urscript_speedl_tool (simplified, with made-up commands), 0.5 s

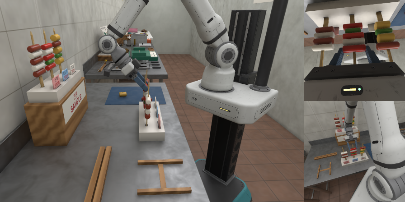R -25 273 807, 65 76 4, -6 0 100, 61. Base. Camera 451, 1 39 92, 100 -1 0

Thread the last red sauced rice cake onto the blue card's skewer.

speedl(in_tool([0.001, 0.000, 0.000, -0.01, -0.01, 0.01]), a=5)
rq_move(79)
set_base([0.000, 0.000, 0.000])
